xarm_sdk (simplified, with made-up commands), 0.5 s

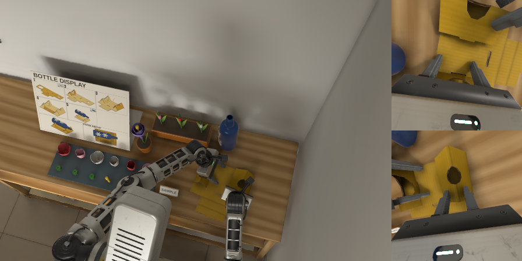R 448 -224 52, 43 1 -90, -14 -99 -8, 32. L 516 -130 18, -7 -45 -89, -99 14 0, 66. Camera 15 -240 1673, 37 14 -92, 26 -97 -4
right.set_servo_cartesian([448.2, -223.7, 52.3, -175.1, -25.3, -10.4])
right.set_gripper_position(251)
left.set_servo_cartesian([516.0, -129.6, 17.7, 180.0, -26.9, -98.3])
left.set_gripper_position(512)

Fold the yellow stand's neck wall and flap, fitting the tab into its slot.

right.set_servo_cartesian([448.3, -230.3, 49.9, -180.1, -25.2, -8.2])
right.set_gripper_position(125)
left.set_servo_cartesian([515.4, -129.5, 6.8, 179.7, -26.5, -98.0])
left.set_gripper_position(515)
